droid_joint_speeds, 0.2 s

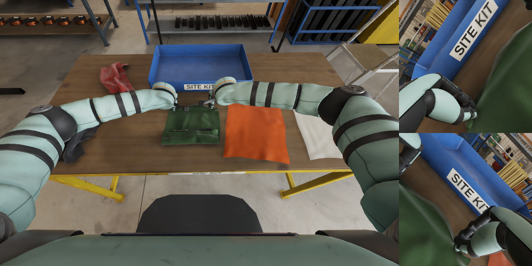R joints 72 36 -81 87 58 -68 97, 557 -53 32, -1 7 -100, 100 9 0, 0, tips 13 34 105, 18 41 105, 4 40 105. L joints 62 38 -71 88 53 -78 90, 561 118 13, 2 9 -100, -100 6 -1, 0, tips 13 -33 105, 18 -42 105, 4 -39 105. Torso joints 303. Base. Head 0 55. Camera 99 0 556, 52 0 -86, 0 -100 0

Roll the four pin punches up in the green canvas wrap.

[0.01, 0.02, 0.01, 0.05, 0.01, -0.04, 0.03, 1.00, 0.000, 0.000, 0.000, 0.000, 0.000, 0.000, 0.000, 0.000, 0.000, -0.02, 0.10, 0.04, 0.13, 0.06, 0.06, -0.03, 1.00, 0.000, 0.000, 0.000, 0.000, 0.000, 0.000, 0.000, 0.000, 0.000, 0.000, 0.000, 0.000, 0.00, 0.00, 0.00]
